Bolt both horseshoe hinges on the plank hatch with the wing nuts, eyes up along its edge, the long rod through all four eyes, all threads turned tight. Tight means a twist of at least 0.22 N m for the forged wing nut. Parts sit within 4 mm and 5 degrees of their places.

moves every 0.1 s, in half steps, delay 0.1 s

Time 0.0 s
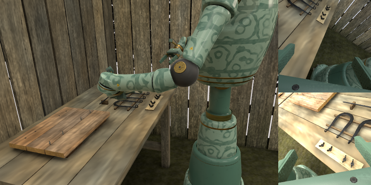C520 R539596654429554454453513588110e630539636 L482598505527552581595473485110e533555433

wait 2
L498502499498500501500
L494504500496500507500
L487506500493500510500
L484508499492500514500e495494496
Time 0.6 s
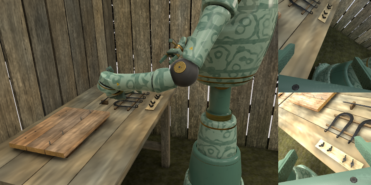C520 R539596654429554454453513588110e629539636 L481598505525554580596476486110e533555433

L479510500488500519500e494492494
L473512500486498525500e494492492
L466510500485498529500e492492493
L459508498481500534500e490490493
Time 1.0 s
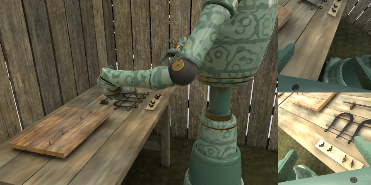C520 R539596654429554454453513588110e629539636 L476601505516565575599490488110e531553432

L451506498481502542500e490488493
L446500498481504549500e490488491
L439490500482504553500e488486490
L436480504483506557500e488486490
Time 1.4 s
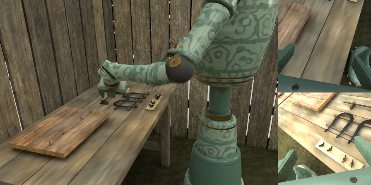C520 R539596654429554454453513588110e629539636 L463601505491577563596524484110e528550430

L433466507483510564500e486484490
L433454513483514570500e487482488
L436438518486518575500e487480488
L441424522486524579500e488478486
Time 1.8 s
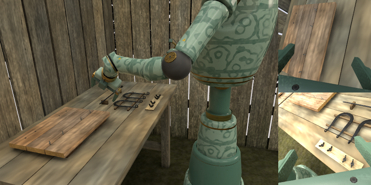C520 R539596654429554454453513588110e629539636 L451593507462573557575560472110e526547428

L451414525483530583500e486476483
L461410524478534585500e485474481
L470406522475538589500e485470479
L480408517470540591500e486466477
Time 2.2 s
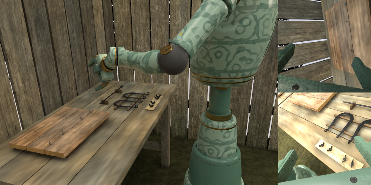C520 R539596654429554454453513588110e629539636 L440572513435546561510584447110e522540424

L489412509461542595500e487462473
L498424501453544594500e490460472
L504440493447546593500e490456470
L514454489443548591500e493454469
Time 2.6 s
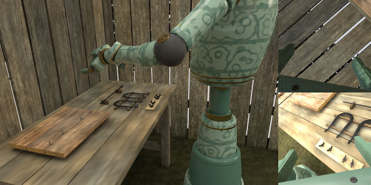C520 R539596654429554454453513588110e629539636 L439557514433524570448552433110e520534419

L522470488440548588500
L534482491440550580500
L545494497442556574500
L557508505445560563500e489454486
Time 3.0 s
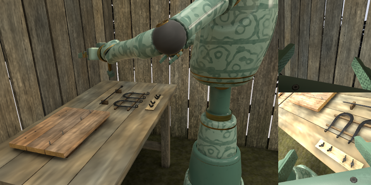C520 R539596654429554454453513588110e629539636 L445551512449520583415478453110e519524413

L567518508447562551500e487458494
L574526510449562539500e481454501
L576532504448562528500e477454508
L571536494446556519500e476454511
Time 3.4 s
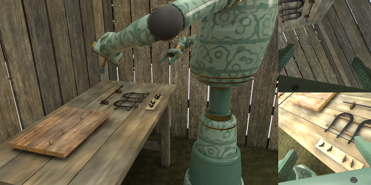C520 R539596654429554454453513588110e629539636 L461557514483546587423438517110e515512411

L561538479442550514500e474452515
L545536461440542513500
L526530447438532512500
L508524433437524514500
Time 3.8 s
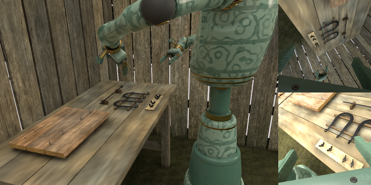C520 R539596654429554454453513588110e630539636 L471564508499575566440447560110e511504413

L493514425439516515500
L482502421445510517500
L472492420448504520500
L469484424452500521500
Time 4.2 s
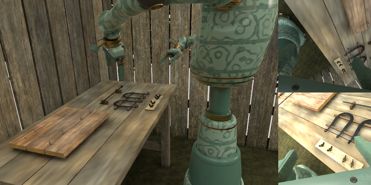C520 R539596654429554454453513588110e630539636 L468566489492597524454475585110e508491416

L469478430456498520500
L467474436463496520500
L471472445468494517500
L476472455474494515500
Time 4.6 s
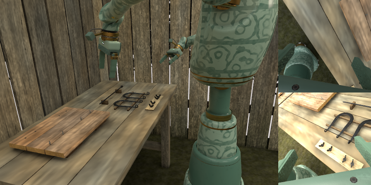C520 R539596654429554454453513588110e630539636 L462562476479598499454491588110e508486417

L479474465479494513500
L483480474484494512500
L488486484489496507500
L497492491494498505500
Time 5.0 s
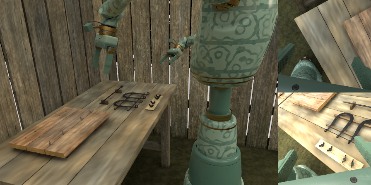C520 R539596654429554454453513588110e630539636 L458557468471594484451499587110e508481418

hold
hold
hold
B501500497
B502499489
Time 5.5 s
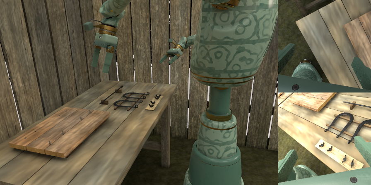C520 R539596654429554454453513588110e630539636 L457556468470594483450500587110e508480418

B505498479
B507498469
B509497459
B511497451
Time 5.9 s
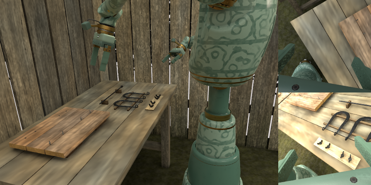C520 R545596658427554459458513590110e635539635 L453556476469594485455500590110e501480424

B513496443
B514495435
B515494429
B517494425
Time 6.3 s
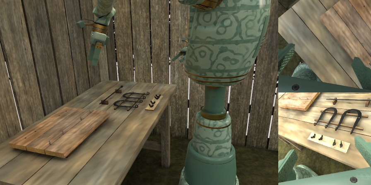C520 R564596667421554471474513596110e649539630 L444557503467594490471500596110e482480444

B518494422
B518494420
B517494419
B517493419
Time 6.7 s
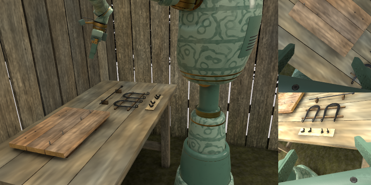C520 R593596675416554490497513599110e667539619 L438557543466594498494500600110e462480476

B518493421
B517494424
B516495428
B514495434
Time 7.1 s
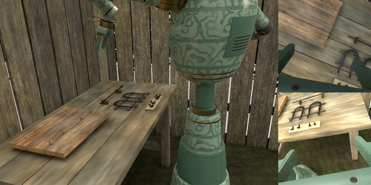C520 R624596675416554510520513597110e682539603 L442556584466594506518500598110e449480513

B513496441
B512496448
R501498498 B510497456
B508497466
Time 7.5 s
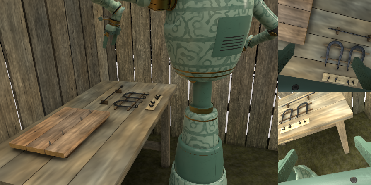C520 R649596669420554527539513591110e692539587 L452556616468594513537500593110e446480548

B505498476
B503499485
hold
hold
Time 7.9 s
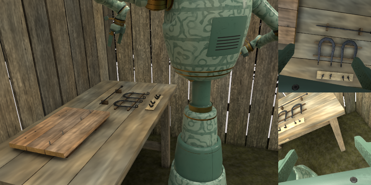C520 R656596667422554532545513589110e694539582 L457557626469594514542500591110e446480556

hold
hold
hold
hold
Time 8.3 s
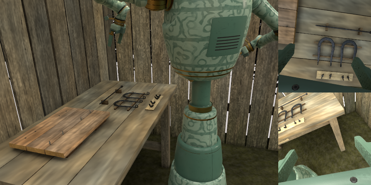C520 R656596667422554532545513589110e694539582 L457557626469594515542500591110e446480556

R500502500 L501502498
R500508500e502504501 L500508500e498514499
R501514498e504510501 L500516500e497528497
R501522498e506516502 L500522500e495536496
R500528500e506524502 L500528500e497540497
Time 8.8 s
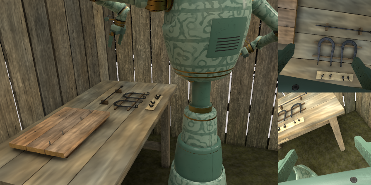C520 R656599667422554532545513589110e695541583 L457559626469594515542500591110e445485556

R500536500e504532501 L499536498e497548497
R500542500e501536502 L500542500e497554497
R500548500e499540504 L500548500e496556501
R500552500e499542504 L500552500e496556501
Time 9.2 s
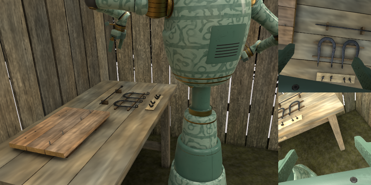C520 R656607667422554532545513589110e695549584 L457568626469594515542500591110e444496555

R500548500e501540502 L500548500e496554501
R500544500e501540502 L500544500e496552499
R501542498e502540501 L501542498e496550499
R501540498e502540501 L501542498e496550499
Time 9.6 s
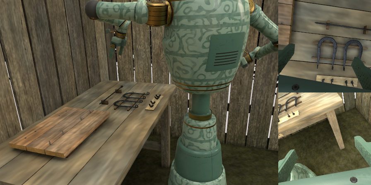C520 R656617667422554532545513589110e695555584 L457577626469594515542500591110e444505555

R500540500e502538501 L500542500e496548501
R500542500e501540502 L500542500e498548501
R500546500e501542502 L500544500e496550501
R501546498e501542502 L500546500e496552501
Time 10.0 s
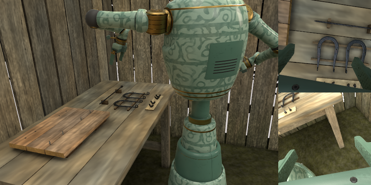C520 R656627667422554532545513589110e695566585 L457587626469594515542500591110e443518555

R501542498e502540501 L500542500e496550501
R500540500e500540500 L500542500e496550501
R500540500e499538502 L498542499e496548501
R500540500e499538502 L499542498e496546501
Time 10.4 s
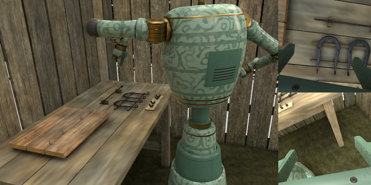C520 R656635667422554532545513589110e695573585 L457596626469594515542500591110e442527556

R500538500e501536502 L500538500e496544501
R501540498e501536502 L502538501e495546503
R501540498e501536502 L500538500e495546503
R500542500e499538502 L500542500e495546503
